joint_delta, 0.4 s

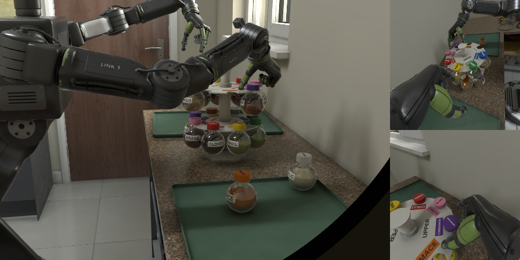R joints 76 5 -47 52 68 -65 26, 657 58 257, -18 53 -83, 95 32 0, 60, tips 15 -4 124, 15 97 126, 6 44 74, -10 41 64, -22 40 57. L joints 104 56 -85 54 127 -95 -39, 513 379 340, -26 -22 -94, -64 77 0, 48, tips 15 -4 124, 15 -89 126, 7 -43 74, -10 -40 66, -22 -39 59. Torso joints 448. Base. Camera 264 -1141 489, 16 94 -29, 99 -17 0

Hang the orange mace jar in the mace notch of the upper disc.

R477572529556527463469499t500499500i500500500m500500501r500500501l501500502 L500500500502500501501499t500501500i500499500m500500499r500500500l501500499 B500500500
